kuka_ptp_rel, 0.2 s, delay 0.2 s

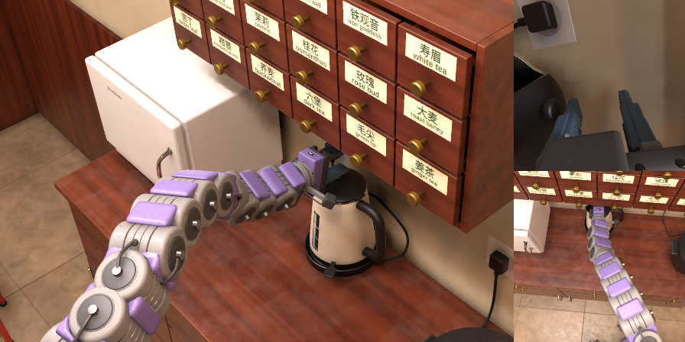R joints 29 24 -11 15 45 -12 -115, 844 -318 285, 80 -55 -23, 19 -14 97, 46. Torso joints 235. Base. Camera -552 -560 1498, 72 23 -66, 22 -97 -9

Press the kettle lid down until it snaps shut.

PTP_REL {A1 -0.21, A2 0.18, A3 0.10, A4 -0.12, A5 0.08, A6 -0.05, A7 -0.26}
